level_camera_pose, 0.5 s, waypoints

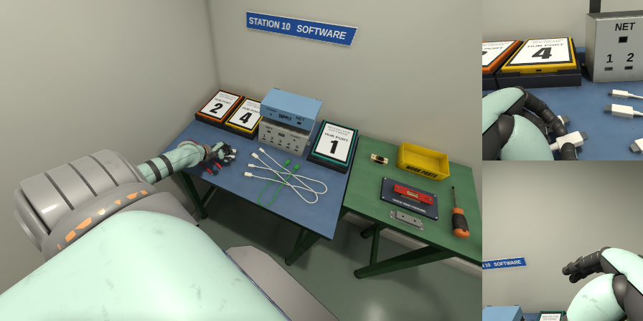R 417 56 104, -63 54 56, 65 -5 76, 81, tips 13 -10 103, 18 89 104, 3 90 105. L -57 636 490, 65 76 -9, -13 0 -99, 3, tips 15 -27 90, 15 -48 92, 5 -37 55. Base. Head 43 52. Camera 658, -2 80 60, 100 3 0
R604514276437554556565495576081t500500500i500500500m500500500 L486659372565576491487500401003t500500500i500500500m500500500 B500500500 E500500

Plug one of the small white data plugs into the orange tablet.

R604514276438554556565495576081 L484657375565576495492500400000t501492497i502508495m500499497
